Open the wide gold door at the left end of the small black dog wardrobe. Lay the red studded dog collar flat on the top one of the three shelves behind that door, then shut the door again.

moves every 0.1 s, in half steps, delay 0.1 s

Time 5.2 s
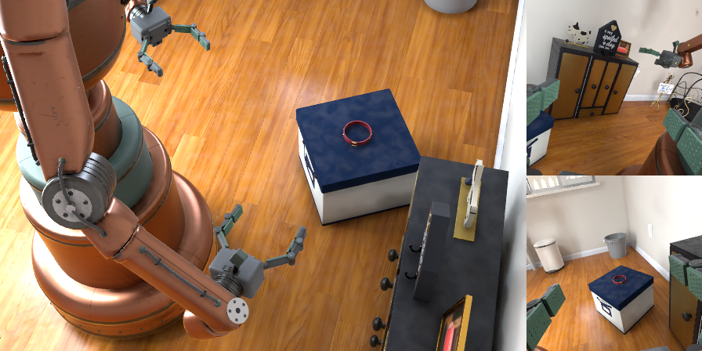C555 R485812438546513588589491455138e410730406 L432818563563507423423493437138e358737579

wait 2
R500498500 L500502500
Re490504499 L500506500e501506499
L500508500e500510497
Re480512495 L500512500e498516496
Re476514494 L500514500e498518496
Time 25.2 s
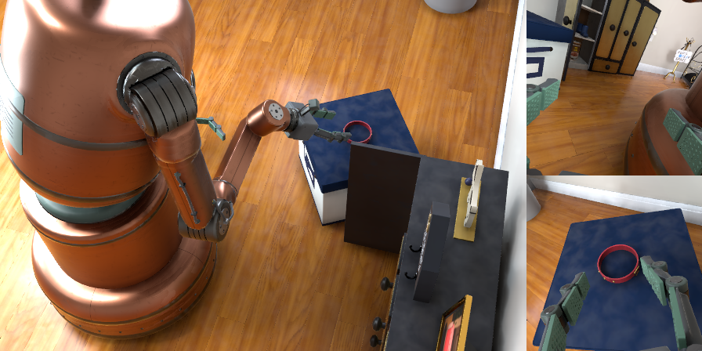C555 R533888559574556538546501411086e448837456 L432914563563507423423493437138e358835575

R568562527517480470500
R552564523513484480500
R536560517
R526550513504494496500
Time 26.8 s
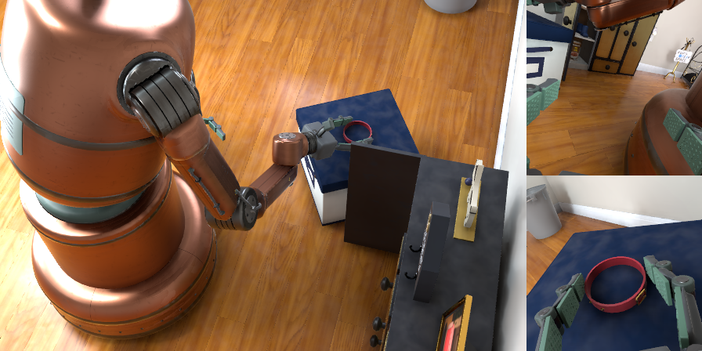C555 R544902564577541550554501416081e462835461 L432914563563507423423493437138e358835575

hold
hold
hold
hold
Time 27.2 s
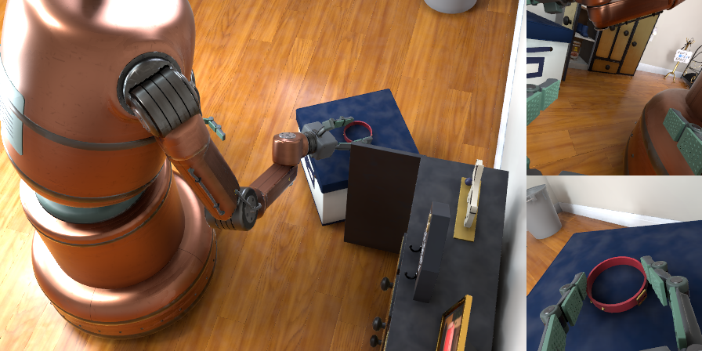C555 R544901564577541550554501416077e461835461 L432914563563507423423493437138e358835575

R499496499
R493480496
R484458488
R467438467500502500500
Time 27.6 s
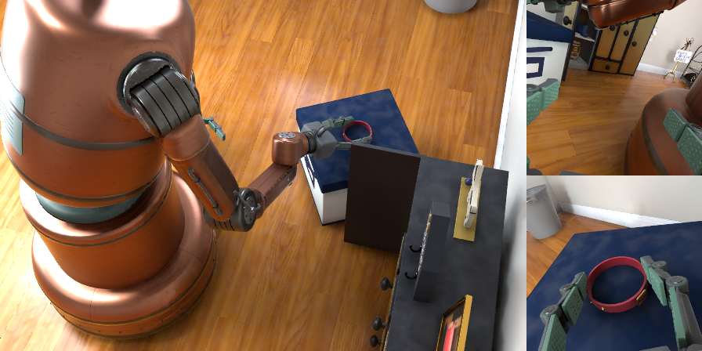C555 R544899564577541550554501416077e459836459 L432915563563507423423493437138e358835575

R451428444500506500500
R437432421500510497500
R428438404500514497500
R425444396500514497500
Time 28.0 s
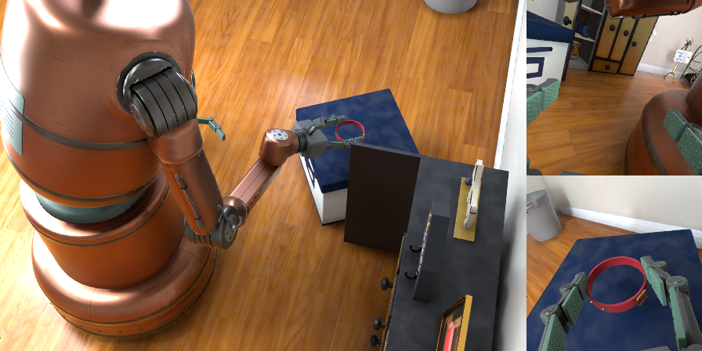C555 R535889553578541547551500414077e447837448 L432914563563507423423493437138e358835575

R422444393501516499500
R422446390501516499500
R420448389501516499500
R424450387500516497500
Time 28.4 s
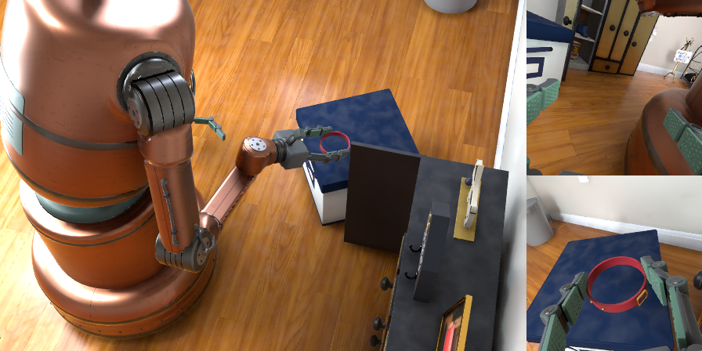C555 R523880536581542540544501410077e432833433 L432914563563507423423493437138e358835575

R430450384500518497500
R442456376500520497500
R458460369501524499500
R477470362501526499500
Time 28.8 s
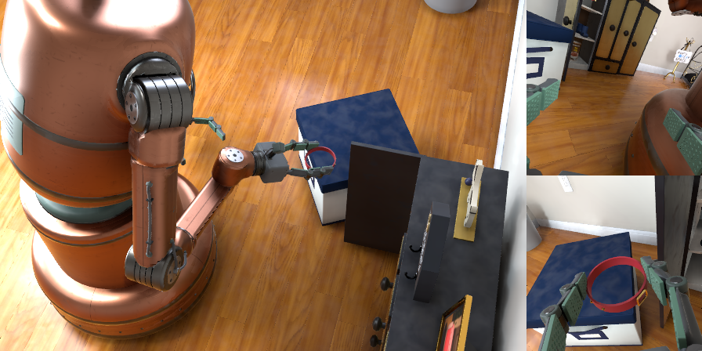C555 R513873517585541532535501406077e418826420 L432914563563507423423493437138e358835575

R498478360500530500500
R522488363499534499500
R548492371499538499500
R576496385499542499500
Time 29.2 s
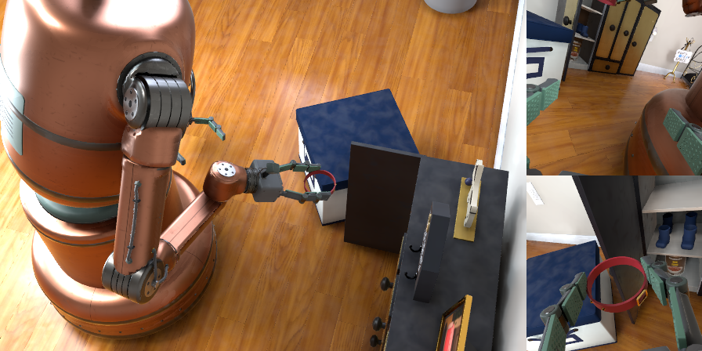C555 R515871496589541518519501402077e412820413 L432914563563507423423493437138e358835575

R596500401500546500500
R614500423500548500500
R622500441500548500500
R618500457500544500500
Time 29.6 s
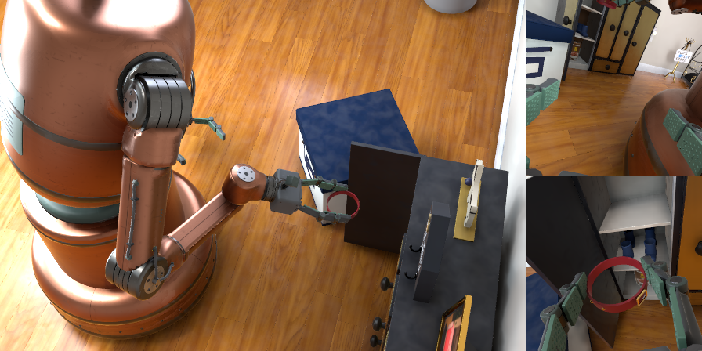C555 R529870483591541498498501400077e413823417 L432914563563507423423493437138e358835575

R609500467500538500500
R587500476500530500500
R565500486499522501500
R539500493499514501500
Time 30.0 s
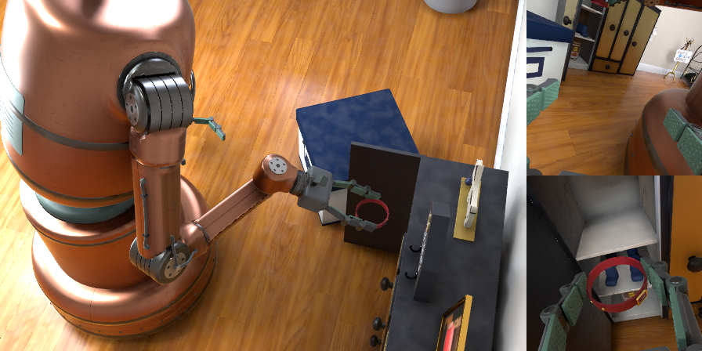C555 R546871477589540480478501403077e423831430 L432914563563507423423493437138e358835575

hold
hold
hold
R500498500
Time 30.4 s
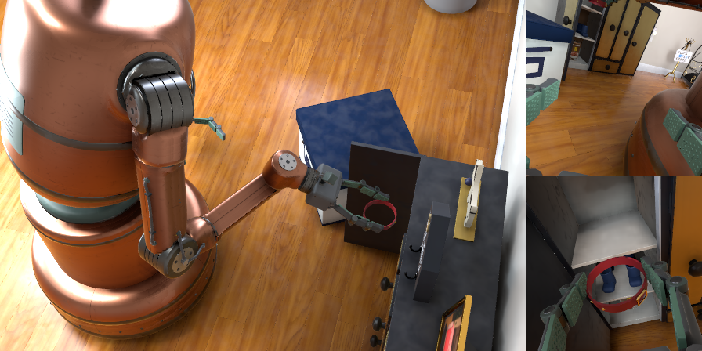C555 R549871477588541476473500404077e427833434 L432914563563507423423493437138e358835575

hold
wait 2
R522500493
R545500487
R571500479
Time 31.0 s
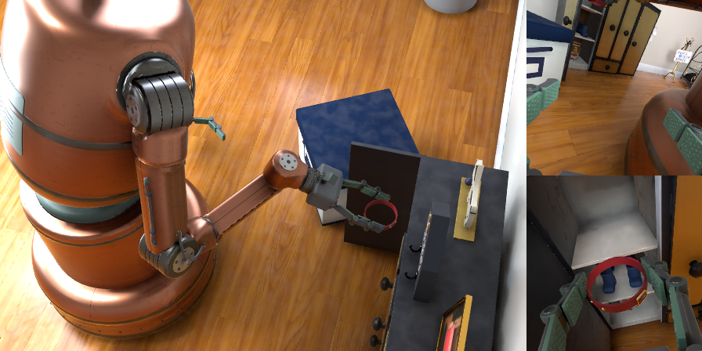C555 R552871476588541475473500404077e429834434 L432914563563507423423493437138e358835575

R585500475
R592502473
R596500472
R597500475
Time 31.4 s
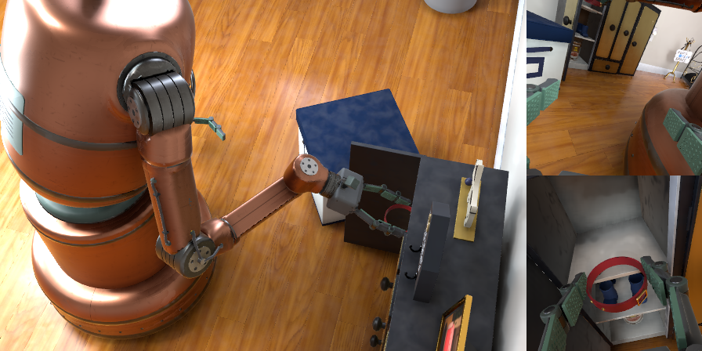C555 R564871472588541475473500404077e437834434 L432914563563507423423493437138e358835575

R596500472
R592506473
R584512474
R566520479
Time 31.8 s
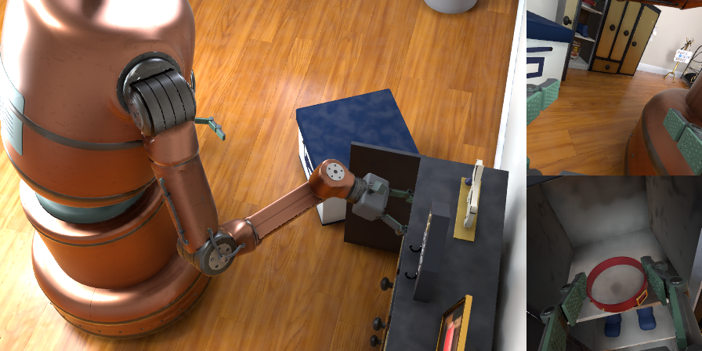C555 R581872468588541475473500404077e451833435 L432914563563507423423493437138e358835575

R546526485
R525522493
hold
R504504498
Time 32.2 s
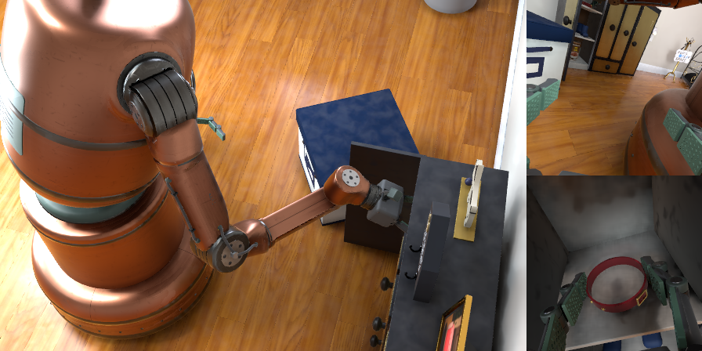C555 R586875466588540476473500404077e456833436 L432914563563507423423493437138e358835575

hold
hold
hold
R499502499500500500521
R497500500
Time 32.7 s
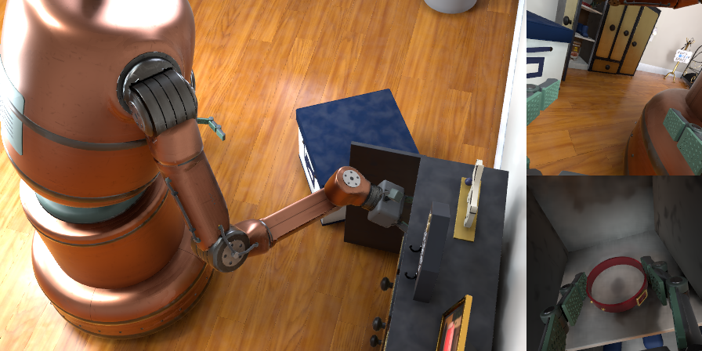C555 R587875466588540476473500404078e456833436 L432914563563507423423493437138e358835575

R496498502
R493494505
R479492508
R459486512
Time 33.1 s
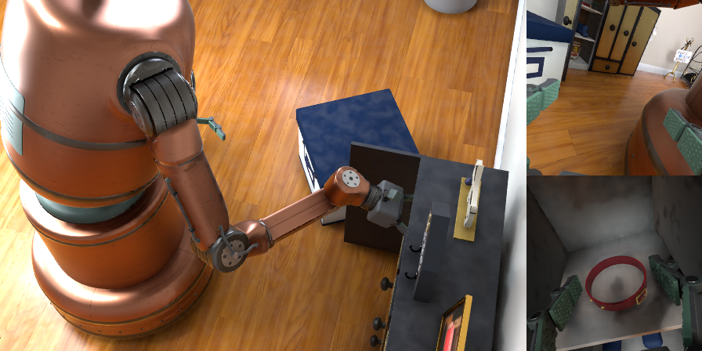C555 R586875466588540476473500404098e456833436 L432914563563507423423493437138e358835575

R434482518
R413480524
R397484530
R391486530
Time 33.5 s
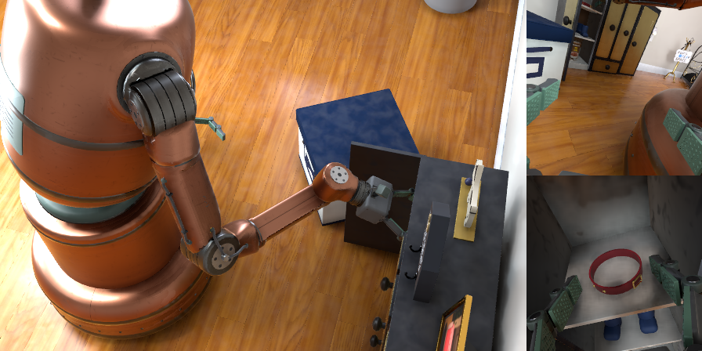C555 R576873469588541476474500404098e446834434 L432914563563507423423493437138e358835575

R395490529
R408492527
R427494520
R447496516
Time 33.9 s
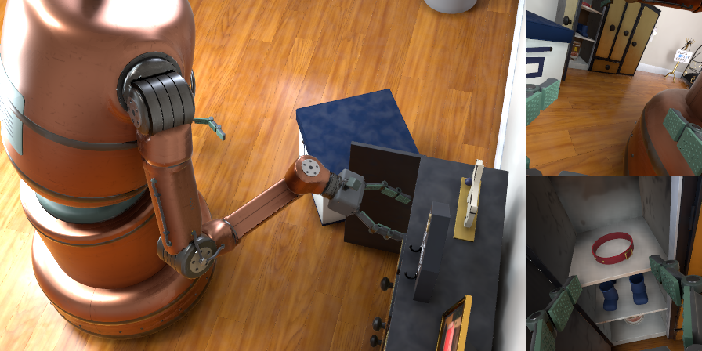C555 R561871473588541476474500404098e436834434 L432914563563507423423493437138e358835575

R468498508
hold
hold
hold
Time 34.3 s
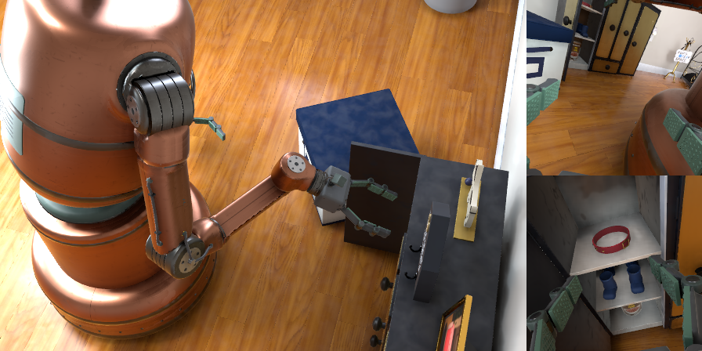C555 R554871475588540476473500404098e431834434 L432914563563507423423493437138e358835575

hold
hold
Re515496487
Re533490467
Re550486454
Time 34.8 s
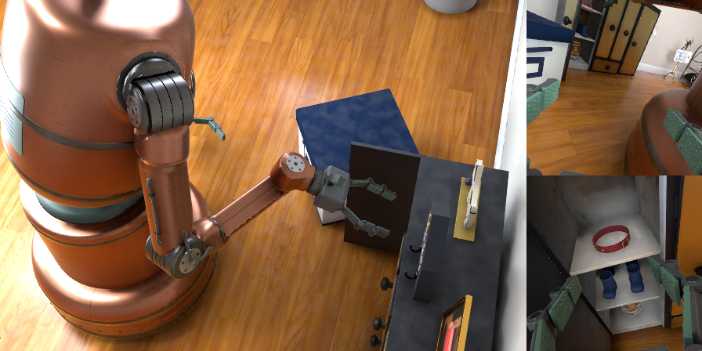C555 R554871475588540476473500404098e433833432 L432914563563507423423493437138e358835575

Re559482448
R497498500501500501460e559480451
R478498509502500504460e534484466
R451498520503500508460
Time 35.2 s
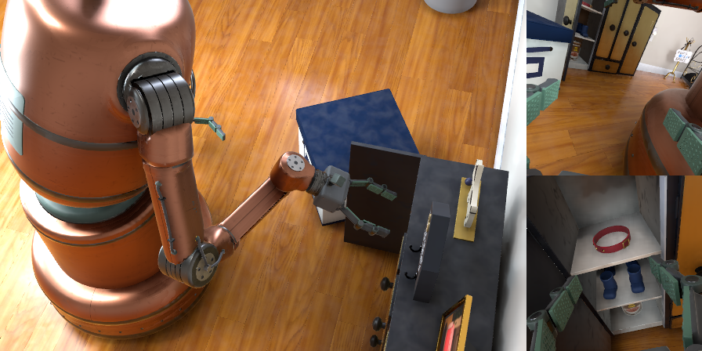C555 R553871475588541476473501404092e441830425 L432914563563507423423493437138e358835575

R418496536502500513460
R392496547504500517460
R374494558505502518460
R370494565506502520460
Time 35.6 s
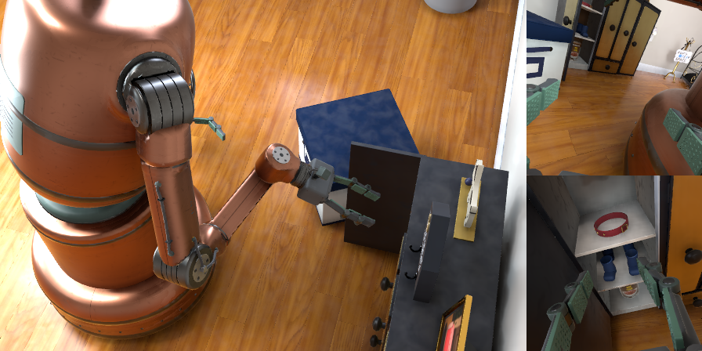C555 R538870482585548477474500404058e433831426 L432914563563507423423493437138e358835575

R379494579507504522460
R395494596508508524460
R424494618508512527460
R455494635510514528500
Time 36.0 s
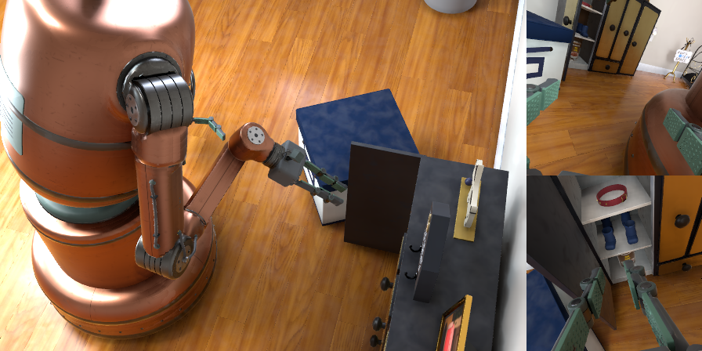C555 R522870493578558477471501404026e425832433 L432914563563507423423493437138e358835575

R489494642508518527500
R516494642510518525500
R550494617509518522500
R579494583508514518500
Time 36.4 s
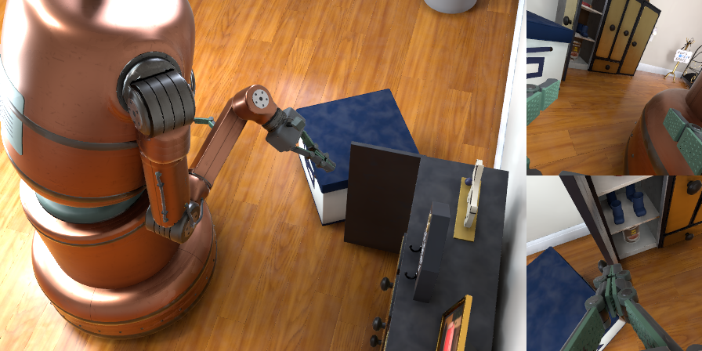C555 R521869515567569473462501407000e427837458 L432914563563507423423493437138e358835575

R598496533505510513500
R601498487
R573498442
R539498408
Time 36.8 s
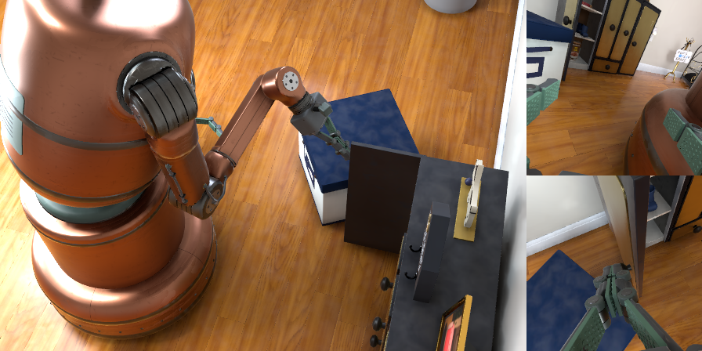C555 R536869519560574471457500410000e442837473 L432915563563507423423493437138e358835575

R504498384503496500500
R486498373501494499500
R486500368500492500500
R496498369500490500500
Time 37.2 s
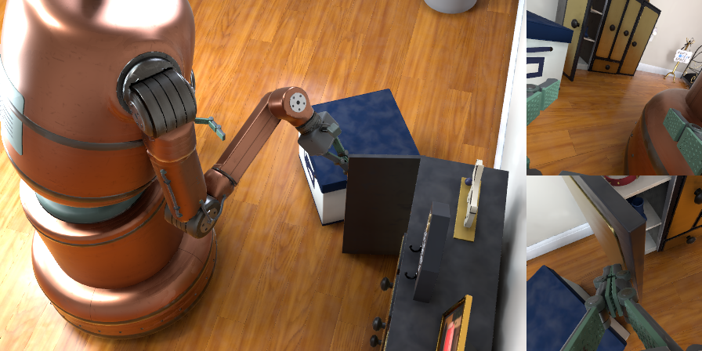C555 R537869503561574473458501409000e439838461 L432914563563507423423493437138e358835575

R513498368500488500500
R530498370500488500500
R546498376499488499500
R560498387499488499500
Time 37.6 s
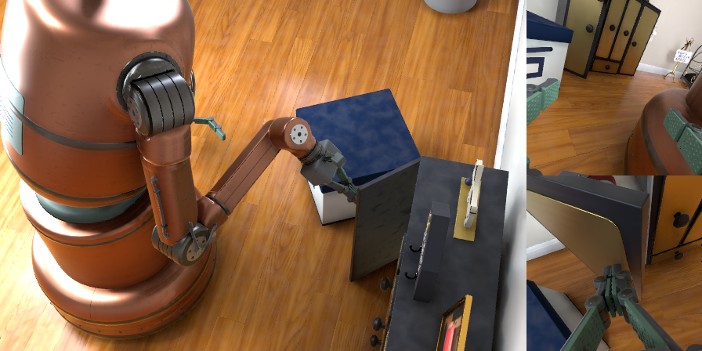C555 R539869482562575477464501407000e433836442 L432914563563507423423493437138e358835575

R568498402499488499500e526476424
R572498419500490500500e533480441
R567498436500492500500
R559498451500492500500
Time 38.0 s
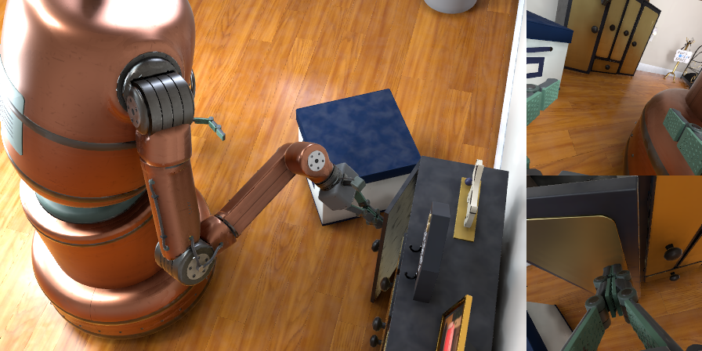C555 R549869467564574481470501405000e437832429 L432914563563507423423493437138e358835575

R548498465
R539498476
R525498488
R514500494
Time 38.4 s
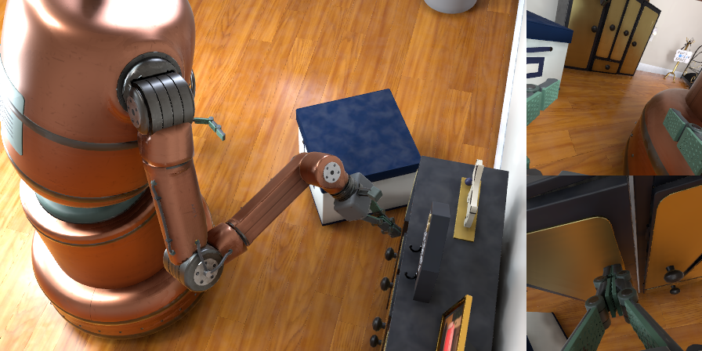C555 R558868461564574482473501404000e443830424 L432914563563507423423493437138e358835575

hold
hold
hold
R479492505502500504540
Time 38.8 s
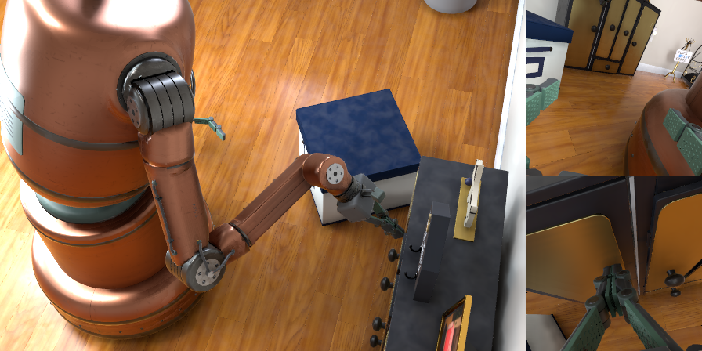C555 R558869461564574482473501404000e443830424 L432914563563507423423493437138e358835575

R457484512503500511540
R434478518504500517540
R426474522505500521540
R419474523507500522540e478504509
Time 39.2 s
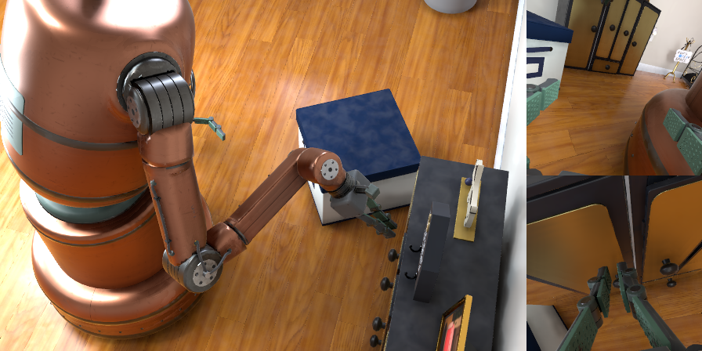C555 R550866463559579484473501404022e441830423 L432914563563507423423493437138e358835575

R419474523507500522540e478506512
R427478520506500520540
R443482515504500517540
R464488510502500510540
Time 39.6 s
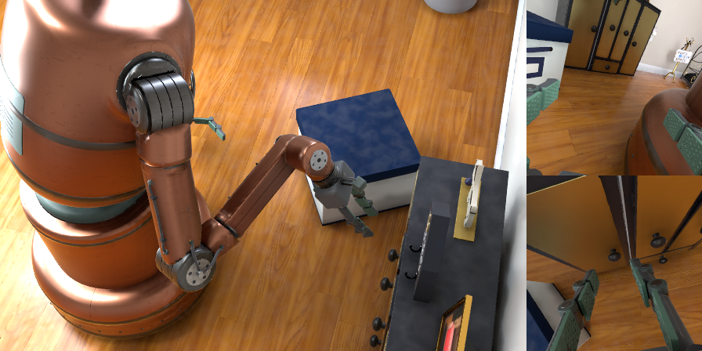C555 R540862466551585487473501404053e438830424 L432914563563507423423493437138e358835575

R480494506500500506540
R492498503500500503540
R497498500500500503540
R500498500501500501540
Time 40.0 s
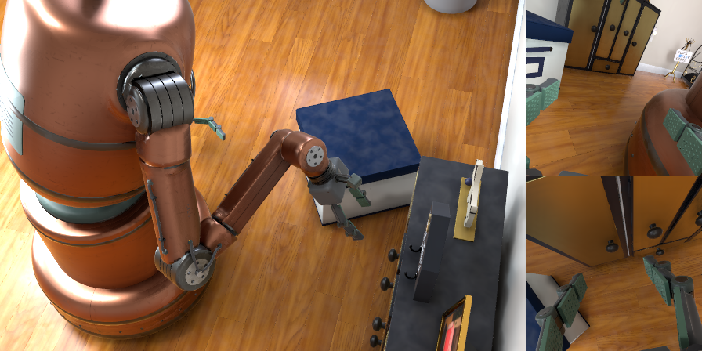C555 R536861467548587487473501404094e437830425 L432914563563507423423493437138e358835575

R500498500500500500540
R500500500500500500536
hold
hold
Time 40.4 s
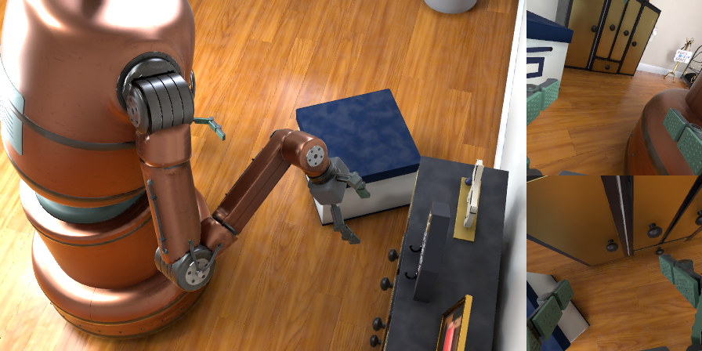C555 R536861467548587487473501404129e437830425 L432914563563507423423493437138e358835575

hold
hold
hold
hold
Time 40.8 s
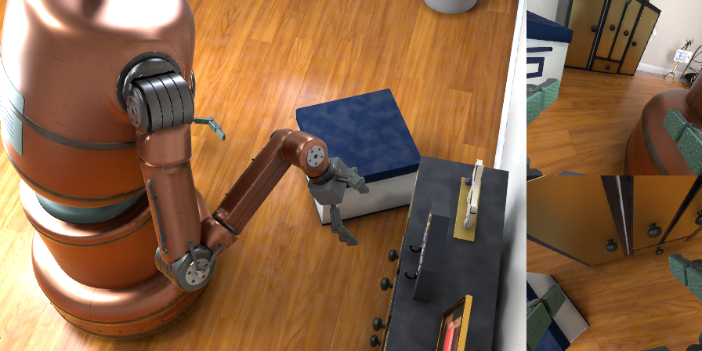C555 R536861467548587487473501404138e438830425 L432914563563507423423493437138e358835575

hold
hold
hold
hold
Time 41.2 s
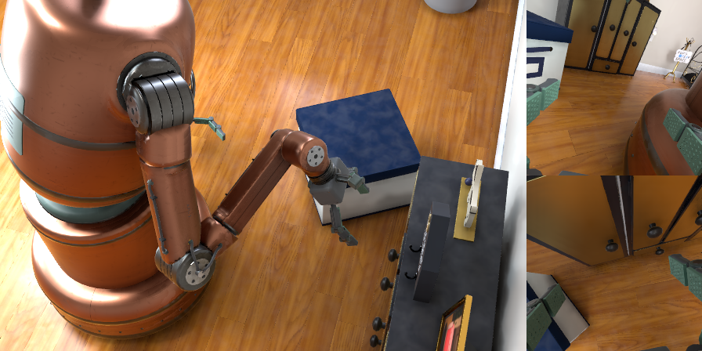C555 R536861467548587487473501404138e438830425 L432914563563507423423493437138e358835575

hold
hold
hold
hold
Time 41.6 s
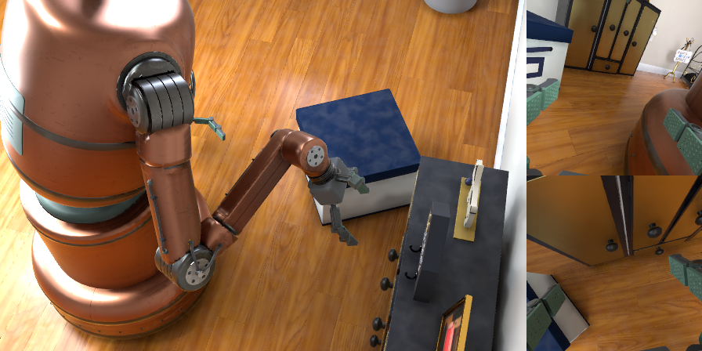C555 R536861467548587487473501404138e438830425 L432914563563507423423493437138e358835575

done
